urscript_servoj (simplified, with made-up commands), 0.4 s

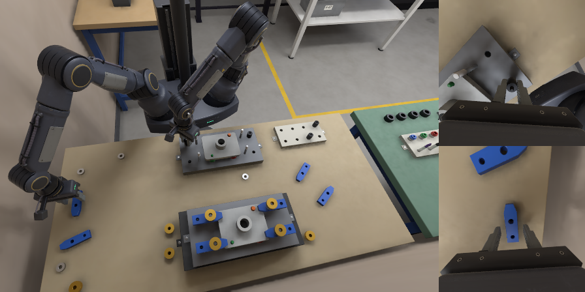R joints 17 31 -35 84 4 54 -41, 400 -539 31, 0 0 -100, -12 -99 0, 48. L joints -42 41 13 107 -26 53 19, 303 -88 60, 0 0 -100, -81 -59 0, 21. Torso joints 513. Base. Camera 769 -155 833, -45 21 -87, 34 94 6
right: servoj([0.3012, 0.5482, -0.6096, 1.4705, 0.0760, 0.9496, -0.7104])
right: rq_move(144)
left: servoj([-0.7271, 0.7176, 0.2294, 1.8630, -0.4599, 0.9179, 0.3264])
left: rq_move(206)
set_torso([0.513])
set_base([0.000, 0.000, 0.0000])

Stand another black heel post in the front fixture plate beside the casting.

right: servoj([0.3117, 0.5641, -0.6030, 1.4743, 0.0827, 0.9294, -0.7145])
left: servoj([-0.7278, 0.7330, 0.2212, 1.8750, -0.4696, 0.8902, 0.3343])
left: rq_move(255)
set_base([0.000, 0.000, 0.0005])
